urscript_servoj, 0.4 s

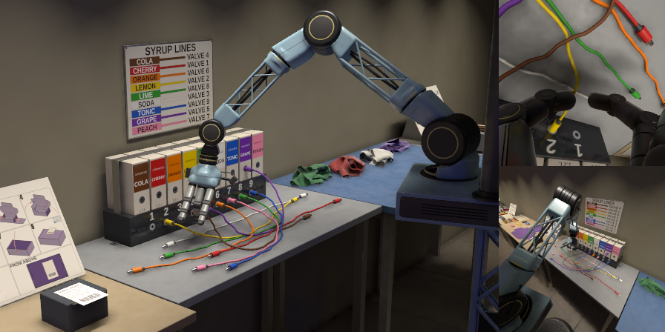R joints 15 51 28 93 -19 35 -84, 808 100 83, 10 19 -98, -21 96 16, 15, tips 0 -20 158, 30 125 157, 0 18 160, -30 123 159. Torso joints 583. Base. Camera -77 2043 781, 34 -91 -24, -94 -35 0
servoj([0.2684, 0.8867, 0.4886, 1.6266, -0.3361, 0.6053, -1.4660])
rq_move(230)
set_thumb([0.000, -0.020, 0.158])
set_index([0.030, 0.125, 0.157])
set_middle([0.000, 0.018, 0.160])
set_ring([-0.030, 0.123, 0.159])
set_torso([0.583])
set_base([0.000, 0.000, 0.0000])

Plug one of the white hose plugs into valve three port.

servoj([0.2688, 0.9846, 0.5835, 1.4816, -0.4335, 0.7520, -1.7625])
rq_move(229)
set_ring([-0.030, 0.125, 0.156])
set_base([0.000, 0.000, -0.0002])
